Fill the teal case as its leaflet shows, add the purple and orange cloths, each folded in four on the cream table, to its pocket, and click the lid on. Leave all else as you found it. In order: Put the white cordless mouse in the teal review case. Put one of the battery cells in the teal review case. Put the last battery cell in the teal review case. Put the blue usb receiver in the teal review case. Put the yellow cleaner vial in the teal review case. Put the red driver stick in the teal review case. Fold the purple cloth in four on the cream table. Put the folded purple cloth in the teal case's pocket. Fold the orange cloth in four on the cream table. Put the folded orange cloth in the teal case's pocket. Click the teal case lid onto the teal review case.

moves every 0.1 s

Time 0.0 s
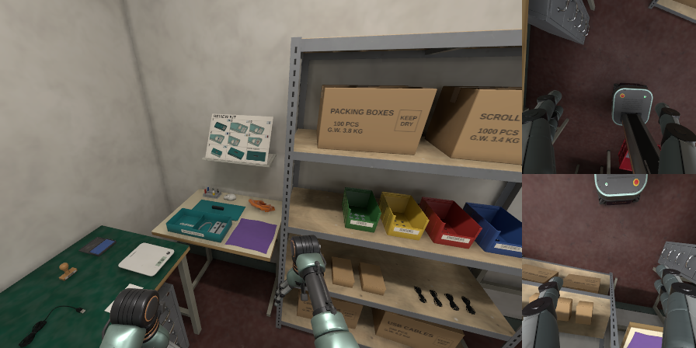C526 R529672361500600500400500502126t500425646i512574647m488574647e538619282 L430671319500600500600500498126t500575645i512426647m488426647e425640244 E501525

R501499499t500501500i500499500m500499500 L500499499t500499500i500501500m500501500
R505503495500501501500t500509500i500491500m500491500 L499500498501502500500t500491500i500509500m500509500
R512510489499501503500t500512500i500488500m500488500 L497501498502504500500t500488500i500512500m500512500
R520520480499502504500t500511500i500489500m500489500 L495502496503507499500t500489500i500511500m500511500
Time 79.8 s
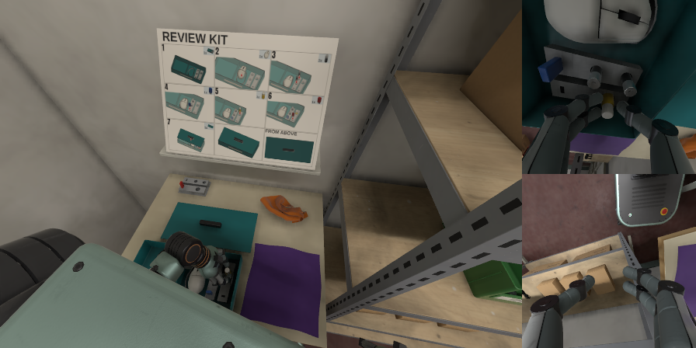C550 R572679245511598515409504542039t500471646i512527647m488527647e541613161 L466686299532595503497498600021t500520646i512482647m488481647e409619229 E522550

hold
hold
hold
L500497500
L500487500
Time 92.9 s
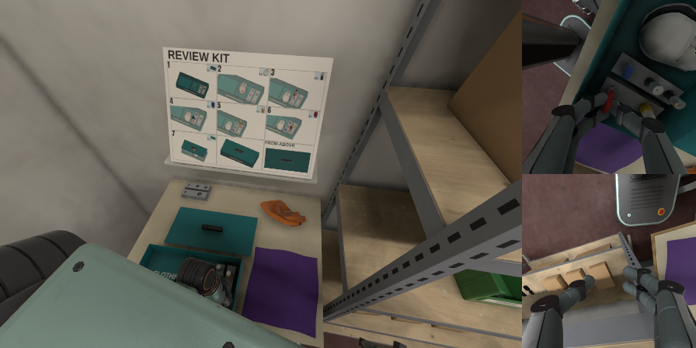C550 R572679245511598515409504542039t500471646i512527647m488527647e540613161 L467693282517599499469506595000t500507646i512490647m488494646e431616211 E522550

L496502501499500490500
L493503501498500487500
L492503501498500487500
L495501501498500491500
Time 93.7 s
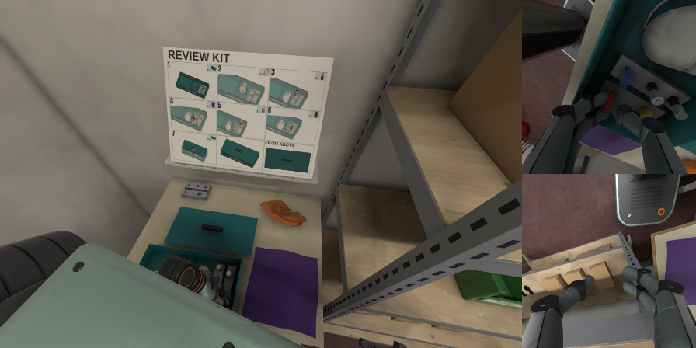C550 R572679245511598515409504542039t500471646i512527647m488527647e540613161 L465694283536593496471516594000t500507646i512490647m488493646e409614219 E522550

L500500500
Lt500495498i500506498m500501500
Lt500498499i500502499
Lt500501500i500499500m500499500
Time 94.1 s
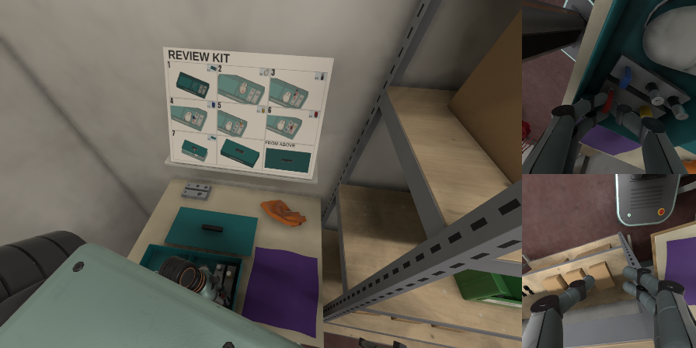C550 R572679245511598515409504542039t500471646i512527647m488527647e541613161 L465694282536593496471515595000t500507646i512490647m488493647e410614218 E522550

Lt500502500i500498500m500498500
Lt500503500i500497500m500496500
Lt500504500i500496500m500495500
Lt500506500i500496500m500495500
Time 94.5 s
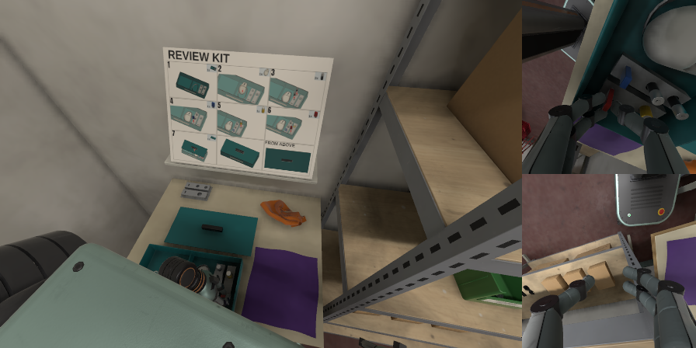C550 R572679245511598515409504542039t500471646i512527647m488527647e541613161 L465694282536593496471515595006t500511646i512486647m488490647e410614218 E522550

Li500499500
Li500501499
hold
hold
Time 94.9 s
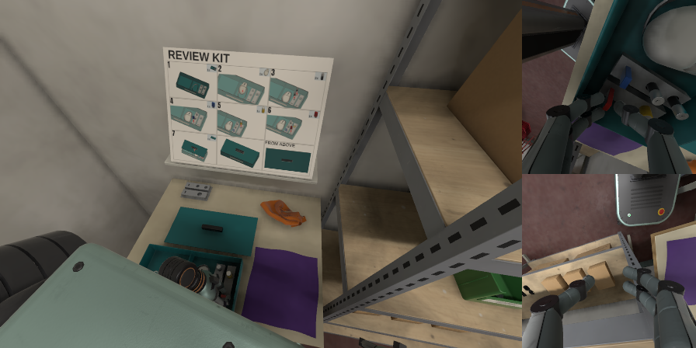C550 R572679245511598515409504542039t500471646i512527647m488527647e541613161 L465694282536593496471515595012t500515646i512486647m488487647e410614218 E522550

hold
L500497500t500500499
L500487500
L501477502501500500500
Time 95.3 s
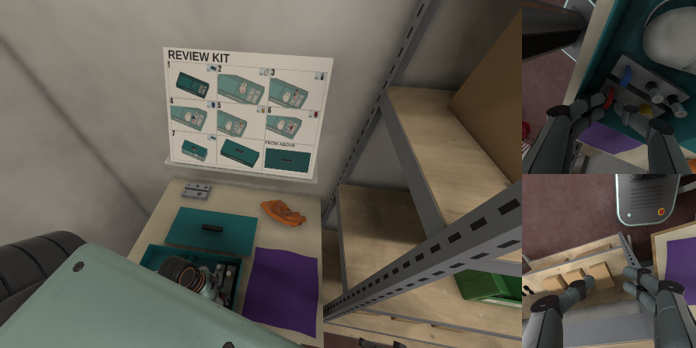C550 R572679245511598515409504542039t500471646i512527647m488527647e541613161 L465692282536593496471515595012t500515645i512486647m488486647e409613218 E522550

L503473514503503502500
L507475529505505503500
L511481543507508504500
L513487549509509505500
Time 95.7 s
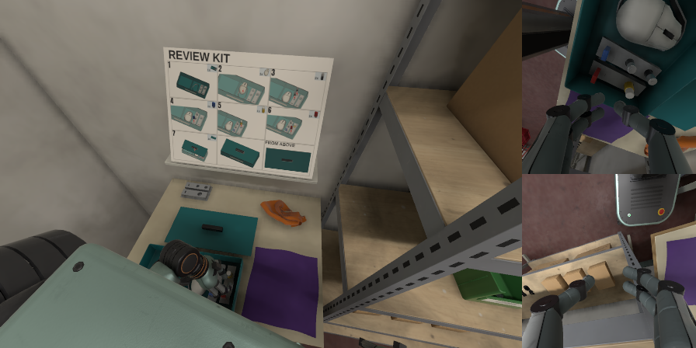C550 R572679245511598515409504542039t500471646i512527647m488527647e541613162 L468682293532595500477508597012t500515645i512486647m488486647e411618224 E522550

L515486552509509506500
L515484550508508506500
L515480549508508506500
L515477547508508505500
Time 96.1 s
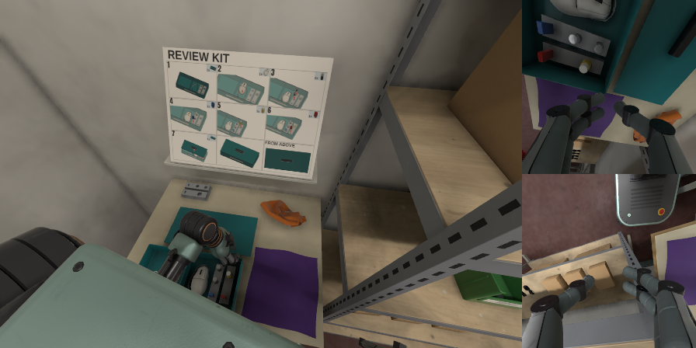C550 R572679245511598515409504542039t500471646i512527647m488527647e540613161 L473676314525596508489494599012t500515645i512486647m488486647e425628238 E522550

L516472545507508505500
L516470543506507505500
L516467540506507505500
L515466536505506505500
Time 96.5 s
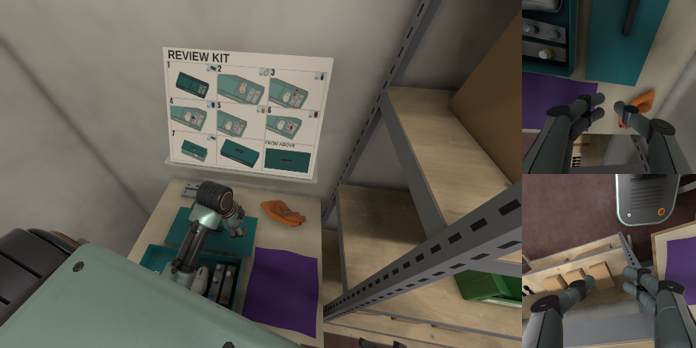C550 R572679244511598515409504542039t500471646i512527647m488527647e540613161 L480664332520597515501485599012t500515645i512486647m488486647e439632254 E522550

L512471528504505504500
L509478520503503502500
L504488509502502501500
L500496502
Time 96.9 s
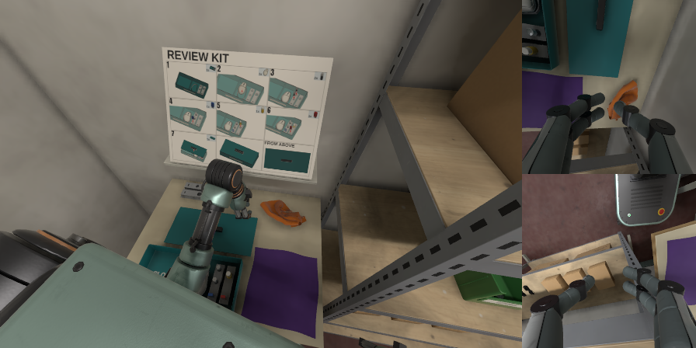C550 R572679244511598515409504542039t500471646i512527647m488527647e540613161 L484654341517597518507481598012t500515645i512486647m488486647e448632264 E522550

hold
hold
hold
hold
L500499499
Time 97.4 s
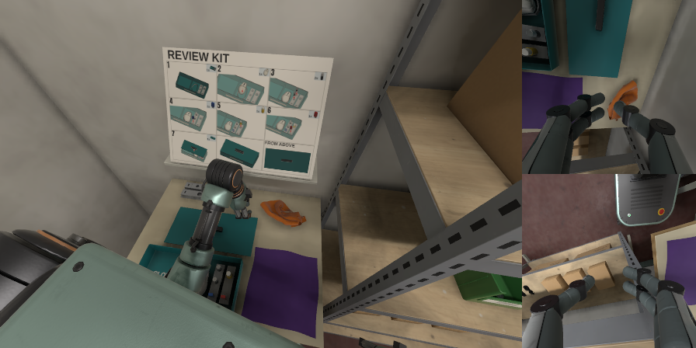C550 R572679244511598515409504542039t500471646i512527647m488527647e540613161 L484654341516597518507481598012t500515645i512486647m488486647e448632264 E522550

L500499498
hold
hold
hold
B498499501
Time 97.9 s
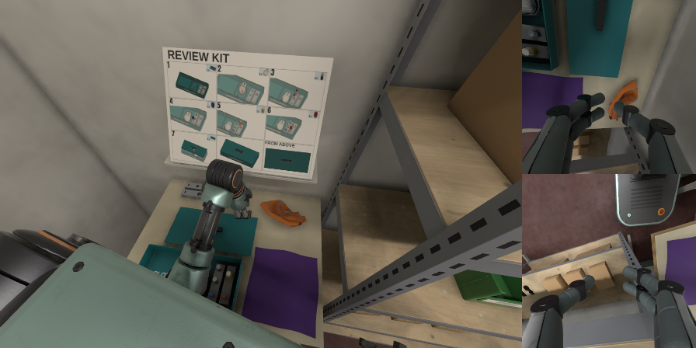C550 R572679245511598515409504542039t500471646i512527647m488527647e540613161 L484654341516597518507481598012t500515645i512486647m488486647e448632264 E522550

B492498503
B482496505
B472494508
B462492511
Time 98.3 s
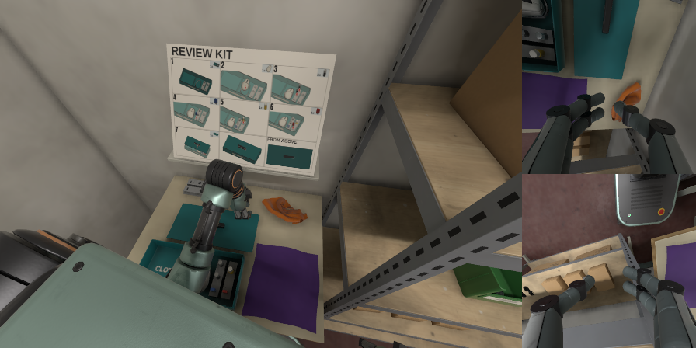C550 R572679243511598514409504542039t500471646i512527647m488527647e540613157 L484655340516597517507481598012t500515645i512486647m488486647e447632259 E522550

B455490514
B448488516
B442486519
B436485521
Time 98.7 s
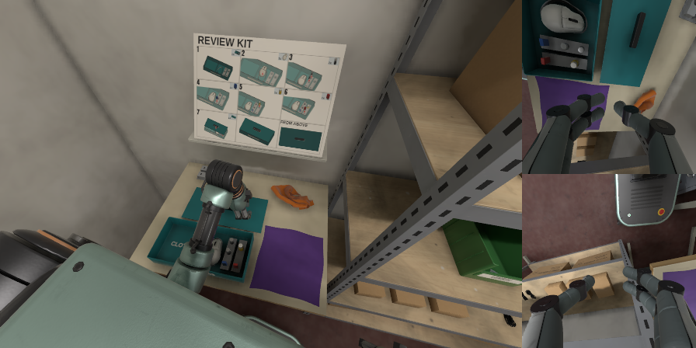C550 R572679244511598515409504542039t500471646i512527647m488527647e540613160 L484654340517597518507481598012t500515645i512486647m488486647e448632263 E522550

B433484522
B430484522
B429483522
B431484521
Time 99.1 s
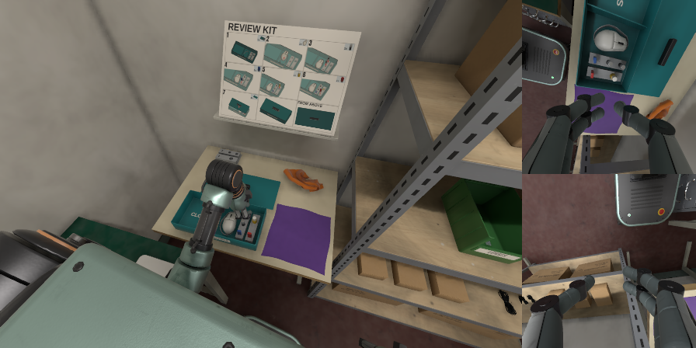C550 R572679244511598515409504542039t500471646i512527647m488527647e541613161 L484654341517597518507481598012t500515645i512486647m488486647e448632264 E522550

B432484521
B433484521
B438485520
B444487518
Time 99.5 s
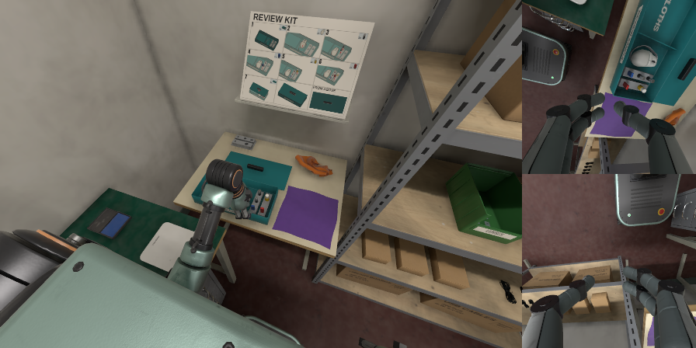C550 R572679244511598515409504542039t500471646i512527647m488527647e540613158 L484654341517597518507481598012t500515645i512486647m488486647e447632260 E522550

B451489516
B458491513
B466492511
B475494508
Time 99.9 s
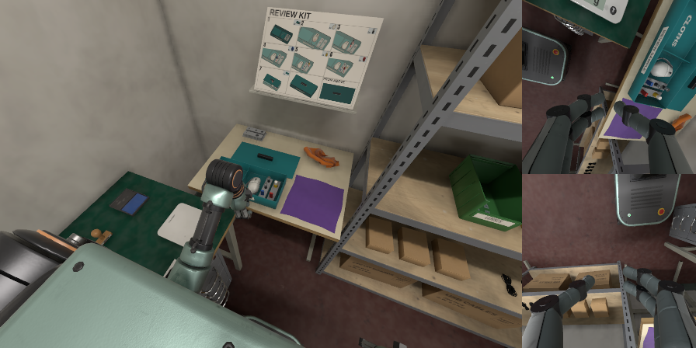C550 R572679245511598515409504542039t500471646i512527647m488527647e541613161 L484654341517597518507480598012t500515645i512486647m488486647e448632263 E522550

B485496505
hold
hold
hold
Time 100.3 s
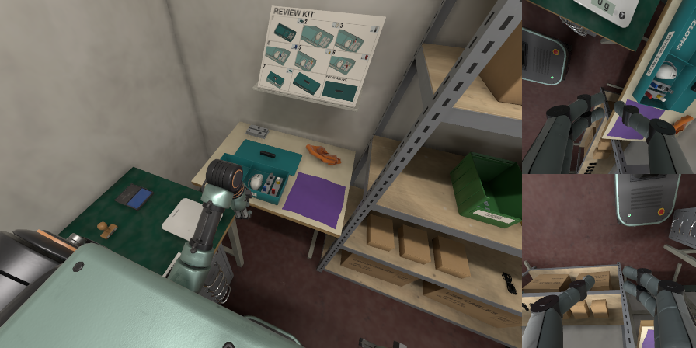C550 R572679245511598515409504542039t500471646i512527647m488527647e540613162 L484654341517597518507480598012t500515645i512486647m488486647e448632265 E522550

hold
hold
hold
hold
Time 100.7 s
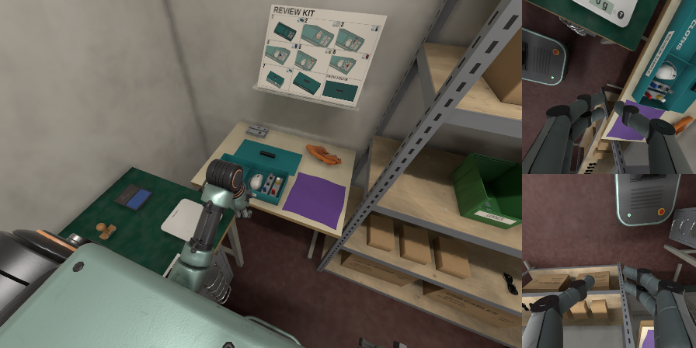C550 R572679244511598515409504542039t500471646i512527647m488527647e540613161 L484654341516597518507481598012t500515645i512486647m488486647e448632264 E522550

R500503499e500504500 L500503499e500504500
R500510500e500510500 L500510500e500510500
R500517500e500517500 L500517500e500517500
R500522500e499521500 L499522500e499521499
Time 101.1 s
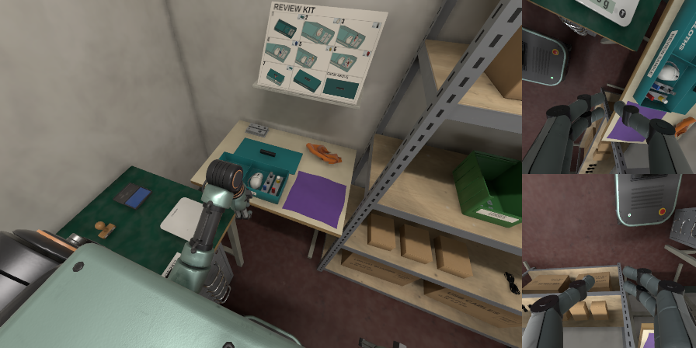C550 R572680244511598515409504542039t500471646i512527647m488527647e540613161 L484655341517597518507481598012t500515645i512486647m488486647e448632264 E522550

R499526499e499523501 L499526499e499523498
R499525499e499522501 L499525499e499522498
R499523499e500522500 L500523499e500522499
R500521500e500522500 L500521500e500522500
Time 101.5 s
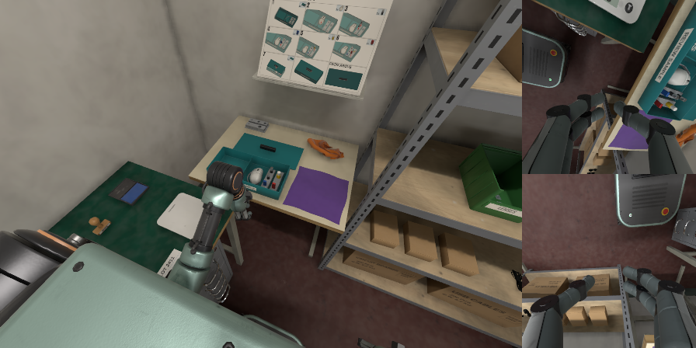C550 R572681244511598515409504542039t500471646i512527647m488527647e540613161 L484656341516597518507481598012t500515645i512486647m488486647e448632263 E522550

R500520500e500521500 L500520500e500521500
R500521500e500521500 L500521499e500521500
R500520500e500521500 L500519499e500521500
R500519499e500521500 L499519499e500521501
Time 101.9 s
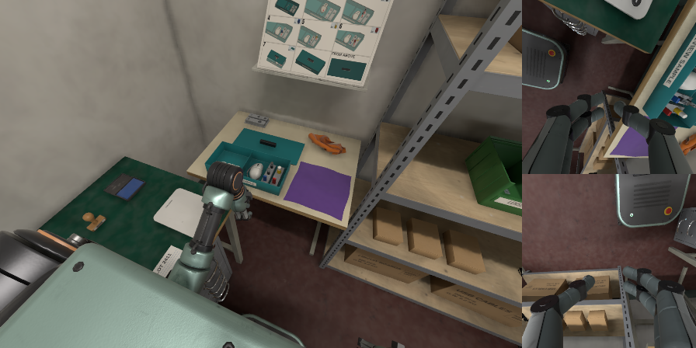C550 R572681245511598515409504542039t500471646i512527647m488527647e540613161 L484656341517597518507481598012t500515645i512486647m488486647e448632263 E522550

R500520499e500521499 L499520500e500522501
R499521499e500522500 L500521500e500522500
R499521499e500522500 L500520500e501522500
R500519500e500522500 L500519499e501522501
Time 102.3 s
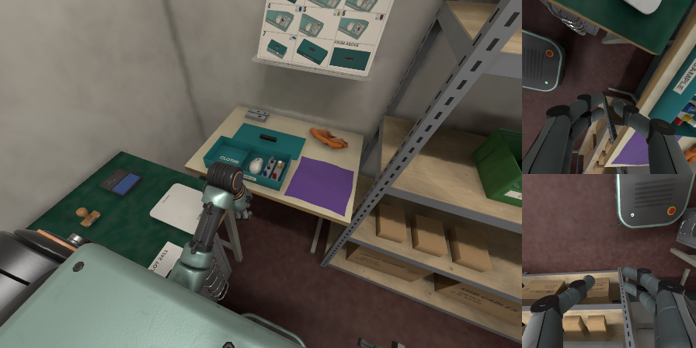C550 R572681244511598515409504542039t500471646i512527647m488527647e540613161 L484656341516597518507481598012t500515645i512486647m488486647e448632263 E522550

R500513500e501521499 L500514499e501521503
R500507500e501513499 L500507499e501513502
hold
hold
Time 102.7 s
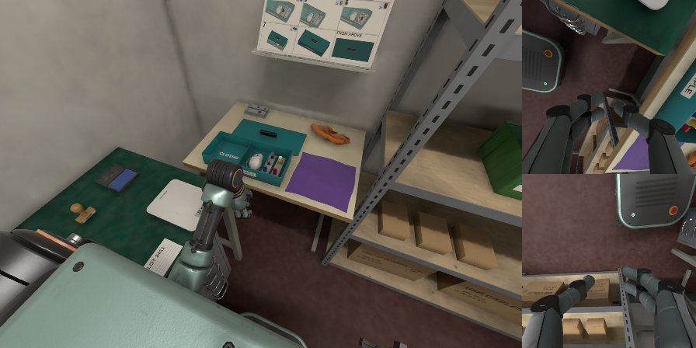C550 R572679245511598515409504542039t500471646i512527647m488527647e540613161 L484654341517597518507481598012t500515645i512486647m488486647e448632264 E522550

hold
hold
R498497511499496501500t500501500i500499500m500499500 L503499503t500505500i500495500m500494500
R497493523499492501500t500507499i500494499m500494499 L507498506t500511500i500489500m500488500
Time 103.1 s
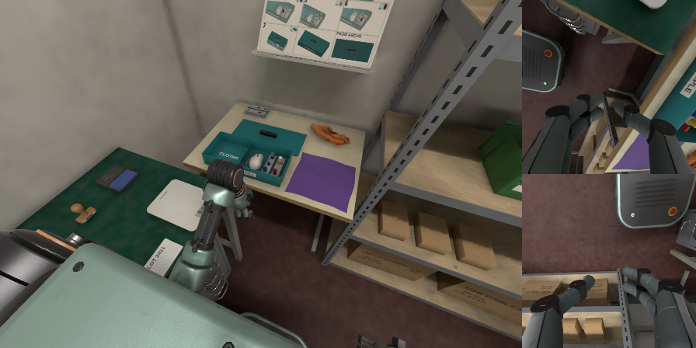C550 R572678248510598515408504539038t500472646i512527647m488527647e540614163 L485654342517597518507481598017t500518645i512484647m488484647e449632265 E522550

R498489537498487502500t500503500i500498500m500498500 L512496511499500499500
R500486546498483503500t500508498i500493498m500493498 L516495514m500493500
R502484551499481505500t500499500i500501500m500501500 L519493518498500499500
R503484550499481506500 L521493519497500499500
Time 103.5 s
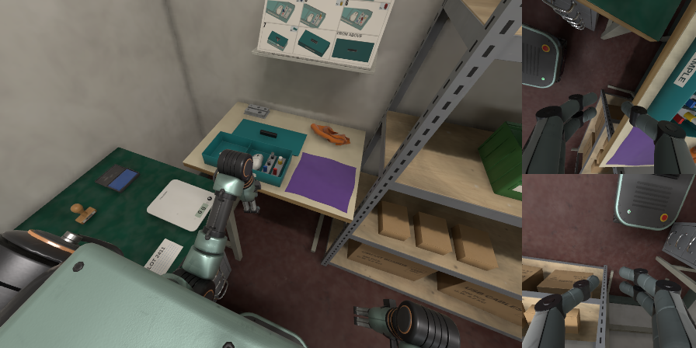C550 R572673266501599514401499515029t500477645i512523646m488523646e540626183 L492652348518597516507483598034t500526645i512475647m488475647e456630270 E522550

R502484551500481505500t500496501 L522492520497500499500
R500485551500482505500 L521492519496500499500
R498484552501482505500 L521492520495500499500
R497484551501482504500 L521492520495500499500
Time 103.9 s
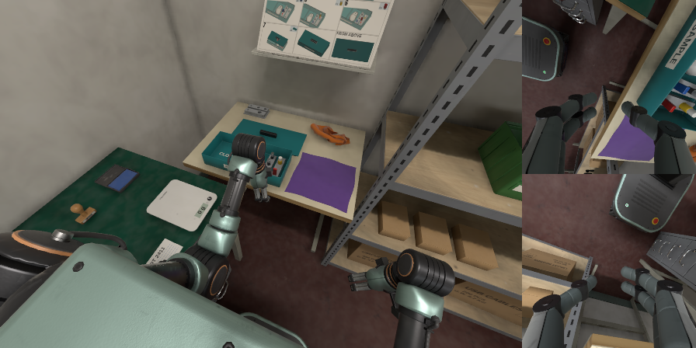C550 R572666288491599513401492489034t500474645i512525646m488525646e546632207 L501649356519598509507490599034t500526645i512475647m488475647e463626282 E522550

R499485551503482503500 L522494520494500499500
R503485550504483502500 L522495519494500500500
R507485549504483501500 L523499518495500501500
R509485550503483500500 L524503517496501502500
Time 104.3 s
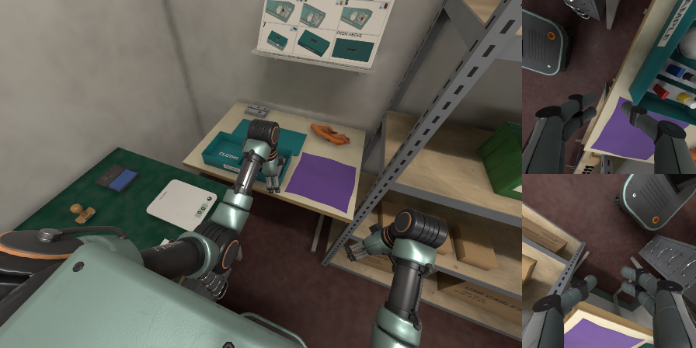C550 R573661308485598514407491464034t500474645i512525646m488525646e551630229 L511648364518598501507498600034t500526645i512475647m488475647e469618293 E522550

R508485551502483500500 L524509514497501504500
R504485551500483500500 L524513512498500505500
R501488552497482499500 L523516509499500506500
R498493551495482497500 L521516507500500507500
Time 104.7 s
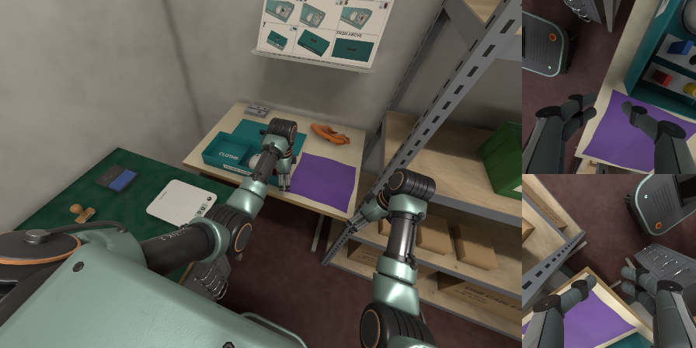C550 R575656330483598507419490442034t500474645i512525646m488525646e557622251 L520655369510599497508502600034t500526645i512475647m488475647e477610300 E522550

R495501550495485493500 L519515504501500507500
R493510544496488490500 L516512502502500506500
R492512535498491489500 L512509500502500505500
R492510525500493489500 L508506500502500504500
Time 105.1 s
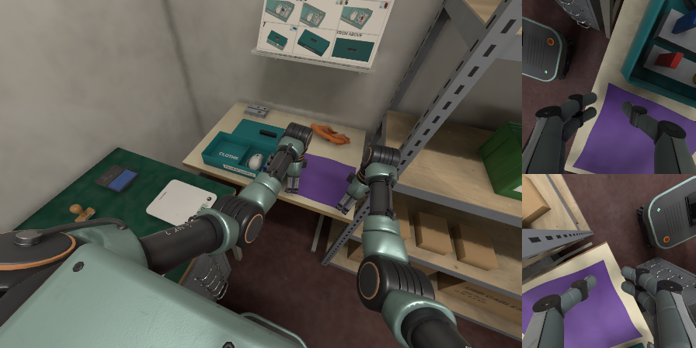C550 R573659347495600499429496430034t500474645i512525646m488525646e557607269 L526660370501600499508501600034t500526645i512475647m488475647e483604302 E522550

R494506514501496492500 L505503499
hold
R500500499
L499499499
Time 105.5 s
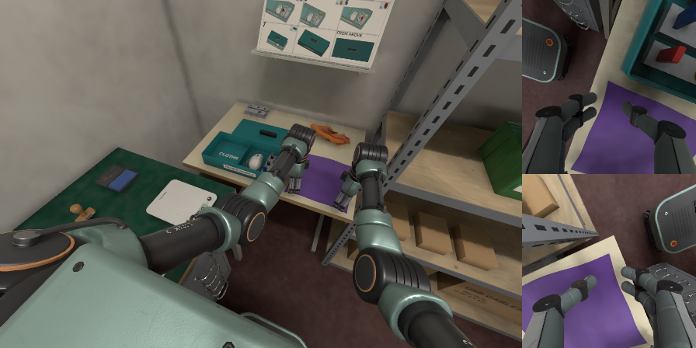C550 R572660350500600500431500428034t500474645i512525646m488525646e555604272 L527660370500600500507500600034t500526645i512475647m488475647e484603302 E522550

hold
hold
hold
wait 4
L498486500498500498500
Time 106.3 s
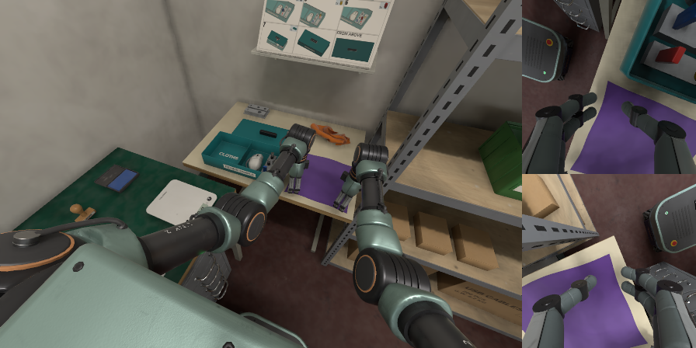C550 R572660350500600500431500428034t500474645i512525646m488525646e555604272 L527660370500600500507500600034t500526645i512475647m488475647e484603303 E522550

L496473502496500497500
L489464510499500498500
L482466517504500501500
L474478526511500505500
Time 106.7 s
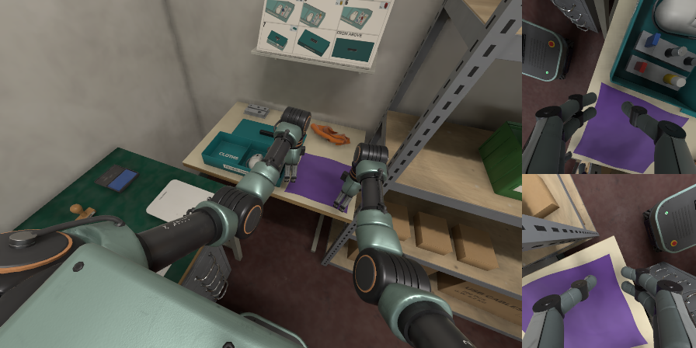C550 R572660350500600500430500428034t500474645i512525646m488525646e555604272 L522647376501600501507499600034t500526645i512475647m488475647e482601306 E522550

L469491533517500510500
L466499536520500512500
L465499538519500512500
L464499540514499510500
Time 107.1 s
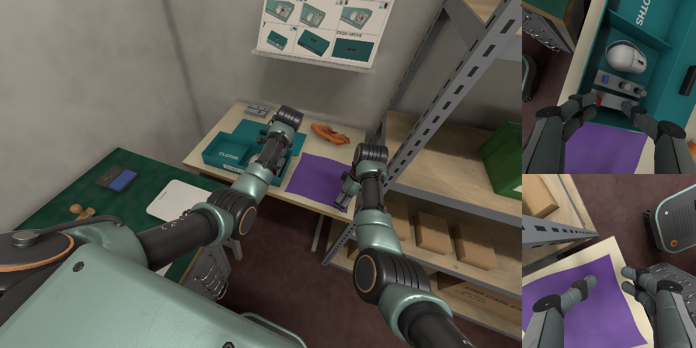C550 R572660350500600500430500428034t500474645i512525646m488525646e555604272 L510646390488596524509477597034t500526645i512475647m488475647e479603306 E522550

L464500539508499509500
L469508533505500507500
L476518525504500505500
L485523513504500502500
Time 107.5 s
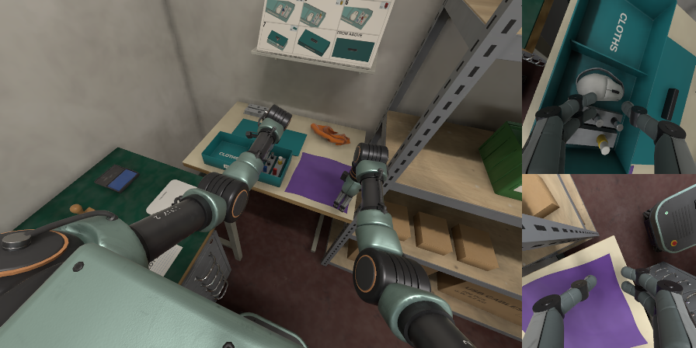C550 R572660350500600500430500428034t500474645i512525646m488525646e555604272 L497650404478592532511469595034t500526645i512475647m488475647e475598313 E522550

L492521504503500501500
L497514500
L497506500
L496502500
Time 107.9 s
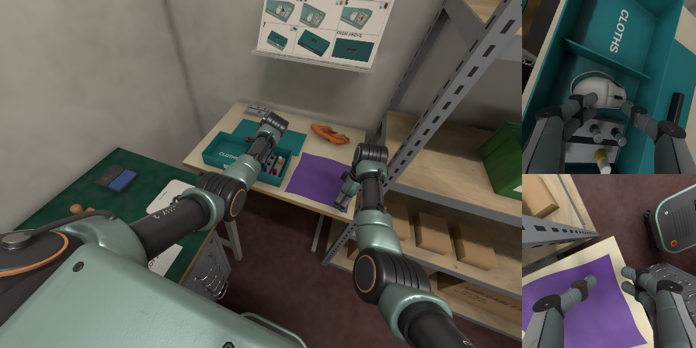C550 R572660350500600500431500428034t500474645i512525646m488525646e555605272 L494657407477591535512467594034t500526645i512477646m488475647e473598314 E522550

L494501500i500498501
L493501501
L493500501
L495498501
